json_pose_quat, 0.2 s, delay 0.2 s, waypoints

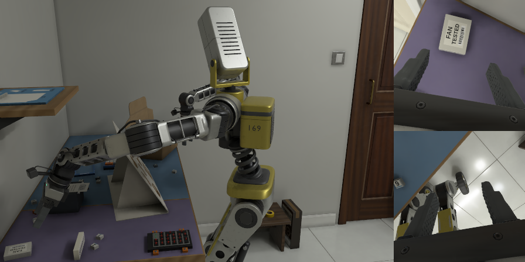R 301 -289 117, 0 0 -100, -17 -99 0, 60. L 541 508 107, 44 32 -84, 59 -81 0, 79. Base. Camera -205 1342 685, 26 -92 -29, -96 -27 -1
{"right": {"position": [0.301, -0.289, 0.117], "rotation": [0.001, -0.996, 0.085, 0.000], "gripper": 0.060}, "left": {"position": [0.541, 0.508, 0.107], "rotation": [0.088, -0.913, -0.295, -0.267], "gripper": 0.079}, "base": [0.000, 0.000, 0.000]}

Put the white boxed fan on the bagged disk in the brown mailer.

{"right": {"rotation": [0.001, -0.996, 0.090, 0.000]}, "left": {"position": [0.586, 0.549, 0.083], "rotation": [0.087, -0.913, -0.295, -0.267]}}
